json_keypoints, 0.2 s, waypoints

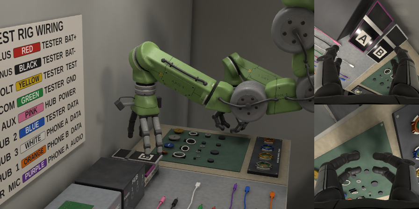R 414 -112 846, 0 -1 -100, -100 5 0, 26, tips 18 -21 130, 18 21 131, -18 21 130, -18 -21 131. L 434 357 932, 1 0 -100, 88 -48 1, 126, tips 18 74 147, 18 -74 147, -18 -74 147, -18 74 147. Base. Camera -363 1279 1412, 61 -74 -29, -77 -64 2
{"right": {"points": [414.5, -110.8, 966.4, 436.9, -113.0, 846.4, 391.2, -110.8, 846.5], "thumb": [18.4, -20.9, 130.4], "index": [18.4, 20.8, 130.6], "middle": [-18.4, 20.8, 130.3], "ring": [-18.4, -20.6, 130.8]}, "left": {"points": [433.0, 357.8, 1052.3, 497.9, 322.4, 932.9, 369.8, 392.4, 931.7], "thumb": [18.4, 74.0, 146.6], "index": [18.4, -74.1, 146.5], "middle": [-18.4, -74.1, 146.5], "ring": [-18.4, 74.1, 146.5]}, "base": [0.0, 0.0, 0.000]}

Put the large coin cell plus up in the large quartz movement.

{"right": {"points": [455.5, -93.0, 962.0, 478.7, -91.4, 842.1, 433.4, -94.7, 841.9], "thumb": [18.4, -21.1, 130.4], "index": [18.4, 20.3, 130.5], "middle": [-18.4, 21.1, 130.4], "ring": [-18.4, -20.3, 130.9]}, "left": {"points": [432.7, 357.9, 1052.3, 497.8, 322.4, 932.9, 369.6, 392.5, 931.6]}}
